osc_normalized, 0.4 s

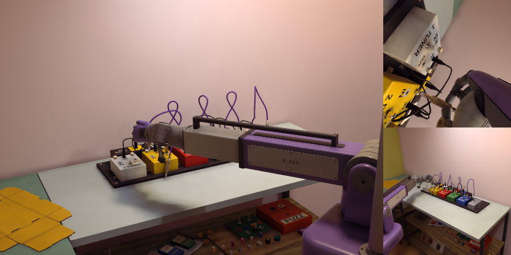R 880 -22 140, 42 -84 -34, 89 45 -1, 0, tips 18 37 105, 20 57 104, 7 33 70, -8 29 64, -17 31 56. Base. Camera -370 1192 797, 61 -71 -34, -76 -65 -2

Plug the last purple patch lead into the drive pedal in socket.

[0.005, -0.028, -0.067, 0.030, 0.054, 0.015, 1.00, 0.000, 0.000, 0.000, 0.000, 0.000, 0.000, 0.000, 0.000, 0.000, 0.000, 0.000, 0.000, 0.000, 0.000, 0.000, 0.000, 0.000, 0.000]
